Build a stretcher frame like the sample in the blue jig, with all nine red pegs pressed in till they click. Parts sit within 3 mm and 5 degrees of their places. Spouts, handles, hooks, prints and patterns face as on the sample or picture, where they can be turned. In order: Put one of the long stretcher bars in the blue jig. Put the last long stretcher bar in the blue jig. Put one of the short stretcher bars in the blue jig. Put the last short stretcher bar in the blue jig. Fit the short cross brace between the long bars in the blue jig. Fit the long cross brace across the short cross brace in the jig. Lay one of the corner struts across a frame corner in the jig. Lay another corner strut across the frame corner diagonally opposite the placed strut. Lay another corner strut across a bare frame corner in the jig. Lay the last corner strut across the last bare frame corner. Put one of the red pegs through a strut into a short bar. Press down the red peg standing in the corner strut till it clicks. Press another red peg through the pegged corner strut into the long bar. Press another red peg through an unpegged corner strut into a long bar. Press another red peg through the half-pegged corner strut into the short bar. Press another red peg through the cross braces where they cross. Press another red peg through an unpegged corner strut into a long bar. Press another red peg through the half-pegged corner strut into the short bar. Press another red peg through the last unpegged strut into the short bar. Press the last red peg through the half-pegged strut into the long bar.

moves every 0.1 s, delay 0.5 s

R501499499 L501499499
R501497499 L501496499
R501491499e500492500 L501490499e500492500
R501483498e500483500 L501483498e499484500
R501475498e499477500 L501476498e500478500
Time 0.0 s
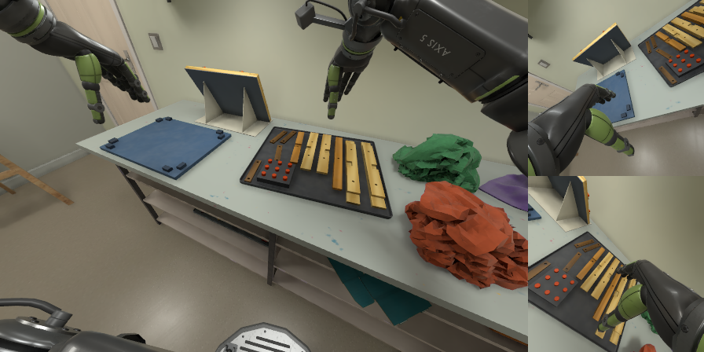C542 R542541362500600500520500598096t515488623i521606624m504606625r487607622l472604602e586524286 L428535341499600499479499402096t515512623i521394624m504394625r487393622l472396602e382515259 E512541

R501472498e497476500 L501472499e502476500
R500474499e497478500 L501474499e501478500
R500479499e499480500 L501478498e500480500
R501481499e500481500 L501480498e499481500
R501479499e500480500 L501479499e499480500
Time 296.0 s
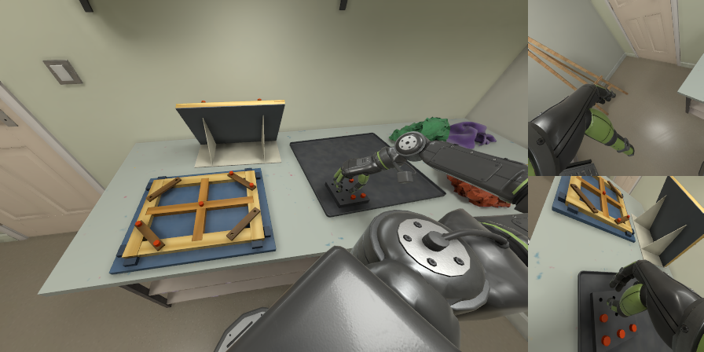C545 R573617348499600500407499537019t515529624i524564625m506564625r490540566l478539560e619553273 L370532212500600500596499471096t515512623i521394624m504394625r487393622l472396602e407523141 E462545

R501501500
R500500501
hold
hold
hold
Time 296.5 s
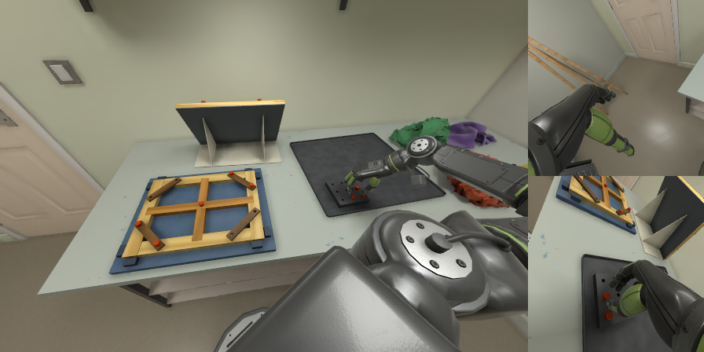C545 R583621349500600500407500537019t515529624i524564625m506564625r490540566l478539560e619555272 L370532212500600500596499471096t515512623i521394624m504394625r487393622l472396602e407523141 E462545

hold
R498499500
R497500501
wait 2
R499499500
hold
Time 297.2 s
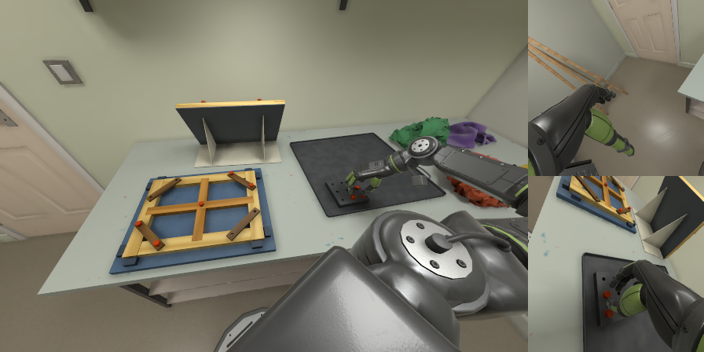C545 R583621349500600500407500537019t515529624i524564625m506564625r490540566l478539560e619555272 L370532212500600499596499471096t515512623i521394624m504394625r487393622l472396602e407523141 E462545

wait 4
R499503500500501500500
R499506500
R499510500
R500513501
R500510501
R499506501t500505500i500496500m500496500
hold
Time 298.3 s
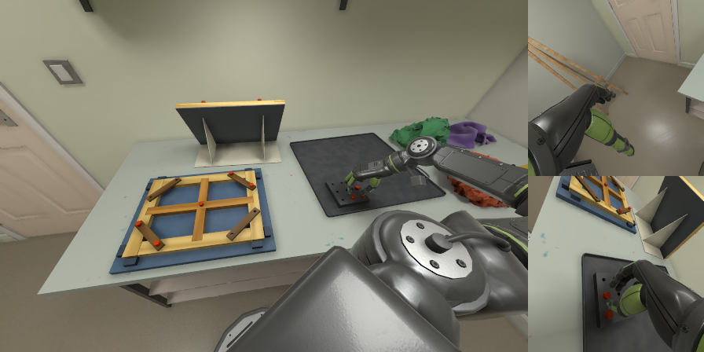C545 R583622349500600500407500537019t515529624i524564625m506564625r490540566l478539560e619555272 L370532212500600500596499471096t515512623i521394624m504394625r487393622l472396602e407523141 E462545

R499501500t500505500m500496500
Rt500505500i500496500m500495500
R499500500t500500499
Rt500501499i500501500m500499500
Rt501507498i499499500m500499499r500500499l501500499
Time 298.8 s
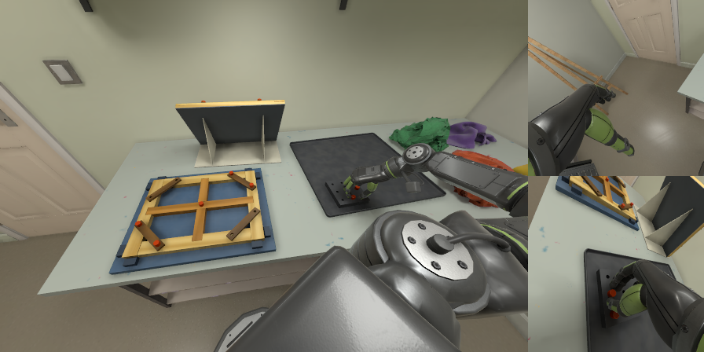C545 R583627349500600500407500538018t515530624i524563625m506563625r490540566l478539560e619556273 L370532212500600500596499471096t515512623i521394624m504394625r487393622l472396602e407523141 E462545

Rt501514497i499497499m500497498r500500497l501500497
Rt501516495i499494498m500494497
R499499501t501513496i499493497r500500497l501500497
R499493501t501513496i499492497m500492497r500500497l501501497
R498486501
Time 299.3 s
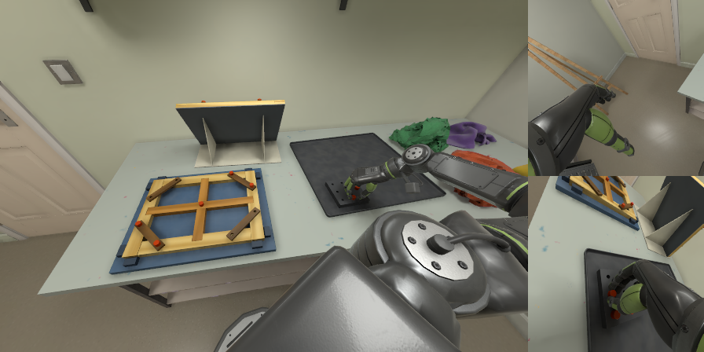C545 R583627349500600500407500538011t515533624i524559625m506558626r490540566l478539560e619556273 L370532212500600500596499471096t515512623i521394624m504394625r487393622l472396602e407523141 E462545

R490478501r500500497l500500498
R480473502500501500500t501514495m499493497r500501497l500500498
R464475504
R451480506500502500500
R444485508500503500500r500501498l500501499
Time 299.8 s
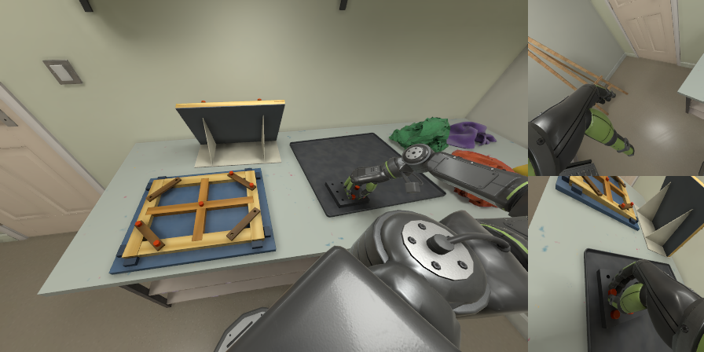C545 R583626349500600500407500537008t515536624i524559625m507559625r490540562l479539556e619556273 L370532212500600500596499471096t515512623i521394624m504394625r487393622l472396602e407523141 E462545

R443490508500503500500e495495527
R442494507500502500500e493499532
R442497507500502501500r500501499l500501499
R442499507500503501500
R442500507500503500500
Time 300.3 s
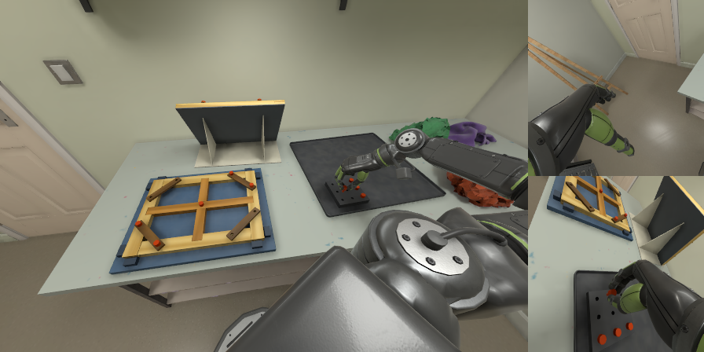C545 R569615351500600500408500539007t515536624i524559625m506558625r490541558l479540553e619551276 L370532212500600499596499471096t515512623i521394624m504394625r487393622l472396602e407523141 E462545

R442499507500503500500
R442500507500503501500
R442500506500503501500
R442500506500503500500
R442499507501503500500
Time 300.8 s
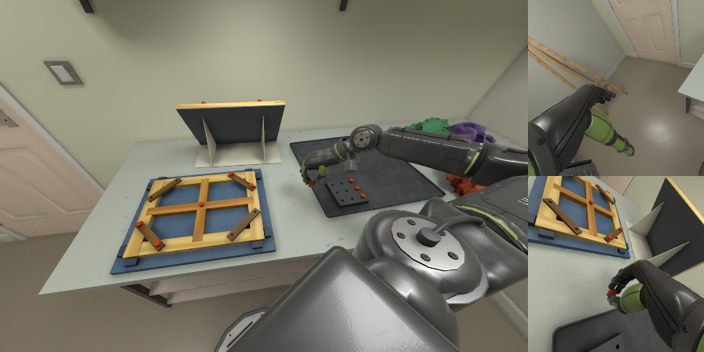C545 R539612354500600500410500543007t515536624i524559625m506558625r490542556l478541551e614550294 L370533212500600499596499471096t515512623i521394624m504394625r487393622l472396602e407524141 E462545

R442499507501503501500
R443499507500503501500
R443499506500502500500e452506532
R443499506501502500500
R443499506501503500500
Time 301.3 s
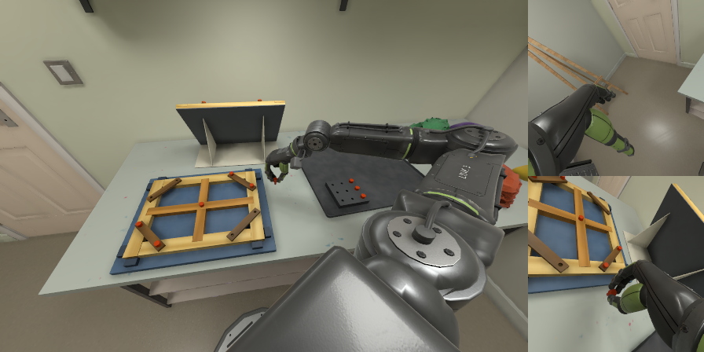C545 R508613357500600499412501547007t515536624i524559625m506558625r490543556l478541551e599555318 L370533212500600499596499471096t515512623i521394624m504394625r487393622l472396602e407524141 E462545

R443499506
R443499506500502501500
R444499506501503501500t500513496
R444500506501503500500e442500506
R444500506501503500500
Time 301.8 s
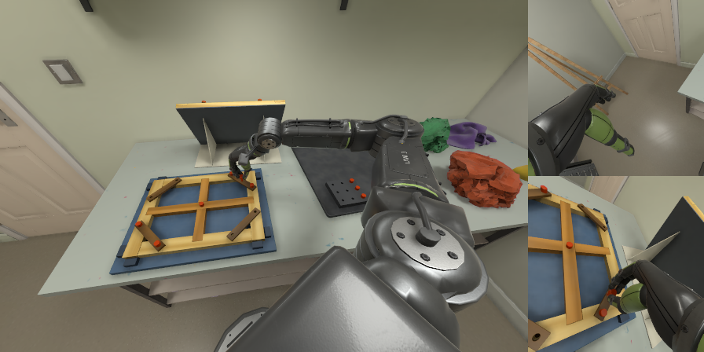C545 R477612360500600500414500551007t515536624i524559625m506558625r490543556l478541551e574558337 L370533212501600499596499471096t515512623i521394624m504394625r487393622l472396602e407524141 E462545

R445499505
R448499505500502501500
R453500506500502501500
R463501505501502501500
R472500503
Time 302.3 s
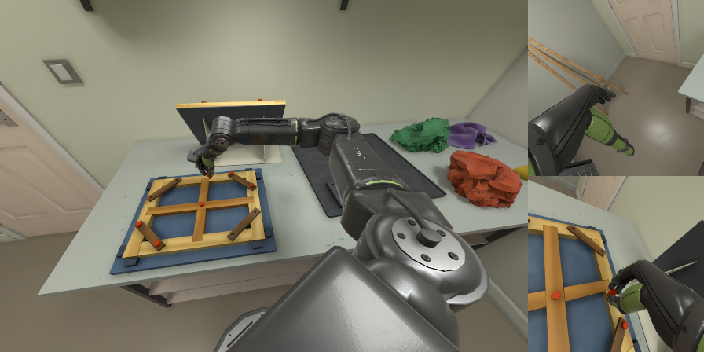C545 R446612363500600500417501555007t515536624i524559625m506558625r490543556l478541551e544561344 L370533212501600499596499471096t515512623i521394624m504394625r487393622l472396602e408523141 E462545

R482501503
R488502502500501500500
R495503501
R499503500
R502502501501500501500
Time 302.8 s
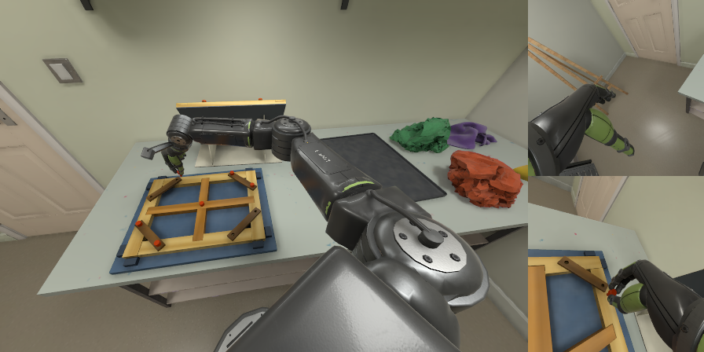C545 R420612366500600499419501558007t515536624i524559625m506558625r490543556l478541551e516561340 L370532212501600499596499471096t515512623i521394624m504394625r487393622l472396602e408523141 E462545

hold
hold
hold
hold
hold
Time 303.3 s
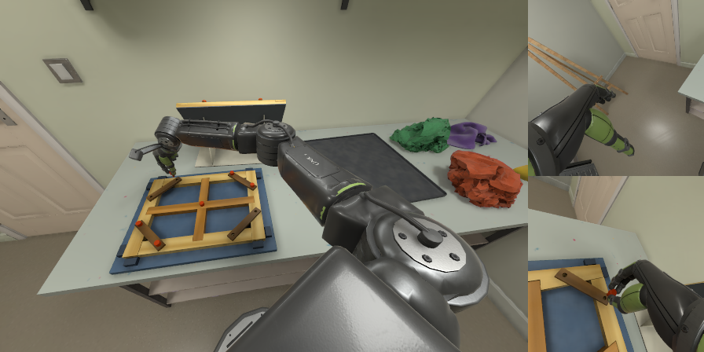C545 R413614367501600500420501559007t515536624i524559625m506558625r490543556l478541551e508562337 L370532212501600499596499471096t515512623i521394624m504394625r487393622l472396602e408523141 E462545

R502499499
R503499499
hold
Rm500492496
hold
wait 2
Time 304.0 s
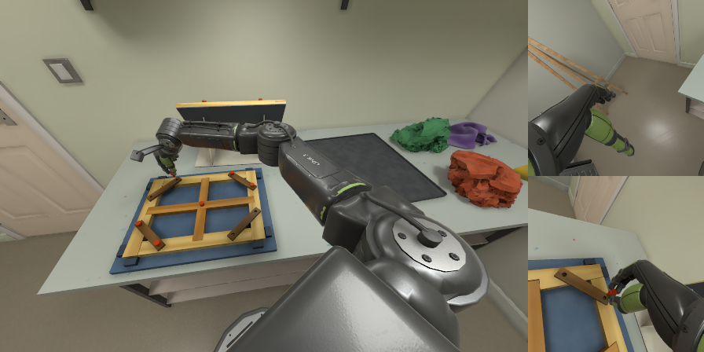C545 R414614367500600500420500559007t515536624i524559625m506558625r490543556l478541551e509563337 L370532212501600499596499471096t515512623i521394624m504394625r487393622l472396602e408523141 E462545

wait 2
R503503500t501519493i498490497m499490495
R504508500t501521491i497489496m499489494
R504511501
R502510501e498501499
R501506500t501521492e498500499
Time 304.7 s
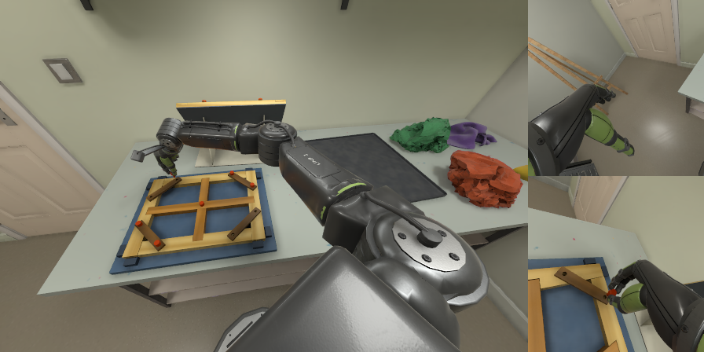C545 R414614367500600500420500559007t515536624i524559625m507558625r490543556l478541551e509563337 L370532212501600499596499471096t515512623i521394624m504394625r487393622l472396602e408523141 E462545

hold
hold
hold
R502500500
R503501501
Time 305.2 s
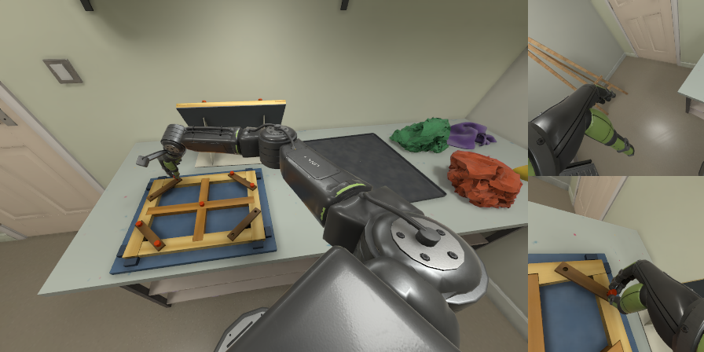C545 R415619367500600500420500559007t515537624i523559625m506558625r490543556l478541551e510565337 L370533212501600499596499471096t515512623i521394624m504394625r487393622l472396602e408524141 E462545

R503503501
R502507500
R502511500
R503514500
R503515501
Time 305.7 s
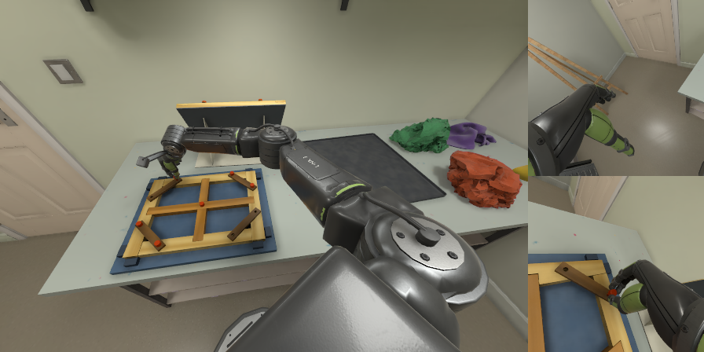C545 R415619367500600500420500559007t515537624i523559625m506558625r490543556l478541551e510565337 L370533212501600499596499471096t515512623i521394624m504394625r487393622l472396602e408524141 E462545

R504518501499500499500
R504517501t503522491m500490496
R503513501
hold
hold
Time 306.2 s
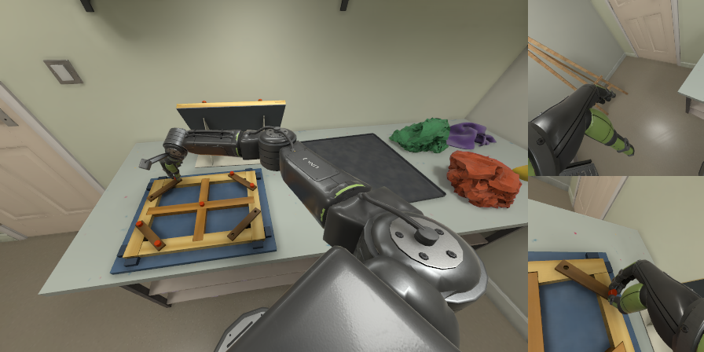C545 R414621368499600501419499559006t515536624i523558625m506558624r490543556l478541551e509566337 L370533212501600500596499471096t515512623i521394624m504394625r487393622l472396602e408524141 E462545

R503509501t501512496i499495498m500495498
R503506501t499500500i500499500m500499500
R503503501t500498500i500502500m500502500
R503500501t500496500i500504500m500504500
R503495500t500497500i500504500m500504500
R504488500m500503500
R511481500i500502500m500501500
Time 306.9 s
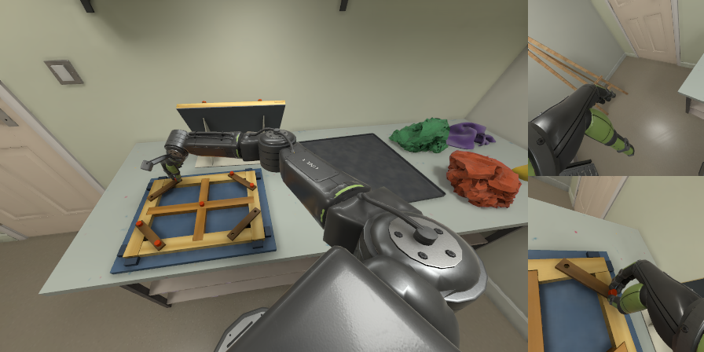C545 R414623368499600500419499559007t516536624i523559625m506558624r490543556l478541551e509567337 L370533212501600500596499471096t515512623i521394624m504394625r487393622l472396602e407524141 E462545

R523479500t500498500i499500500r500500501l500500501
R538485501i500500501m500501500r500499502e538489514
R550492501t500498500m500501501r500498506l501498505
R555496501i501501500m500502501r500499504l500499503
R556498500i500501500
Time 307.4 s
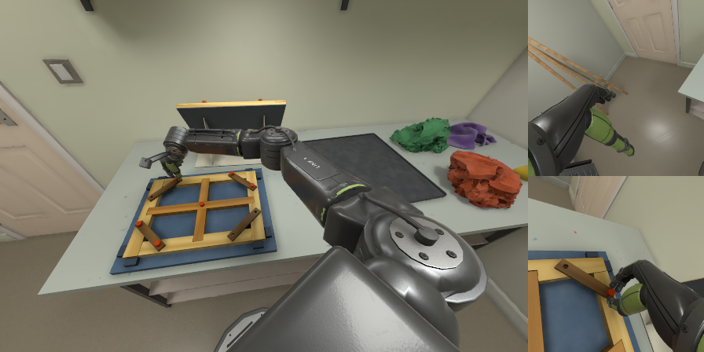C545 R416620367500600500419500559016t515532624i524563625m506562624r490543556l478541551e511566337 L370533212501600499596499471096t515512623i521394624m504394625r487393622l472396602e408523141 E462545

R556499500r500500502l501498503
R556499501l501498503
R555499501r500500502l501499503
R555499501r500500502e551493491
R556499500
